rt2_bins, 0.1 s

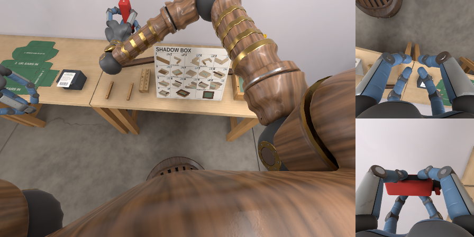R 828 31 366, 93 -36 3, 28 66 -69, 49, tips 0 -37 177, 30 -7 176, -8 32 175, -36 4 177. L 464 436 338, 0 0 -100, -66 75 0, 28, tips 0 24 178, 24 0 179, 0 -24 179, -24 0 178. Base. Camera 96 -12 744, 40 -11 -91, -26 -97 0

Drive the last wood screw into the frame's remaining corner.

0 128 129 111 128 128 128 210 128 128 128 128 128 128 128 128 128 128 128 128 128 128 128 128 128 128 218 128 128 128 128 128 128 128 128 128 128 128 128 128 128 128
